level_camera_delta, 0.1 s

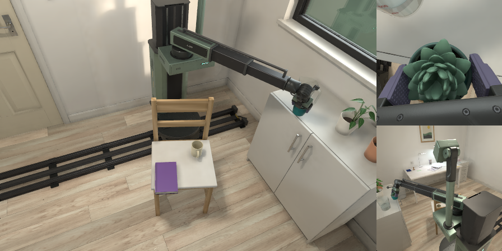R 738 986 1124, 36 87 34, 70 0 -72, 82. Base. Camera 1870, 4 73 68, 100 -6 0

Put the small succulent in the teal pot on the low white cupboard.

R500500500500500500490 B500533500
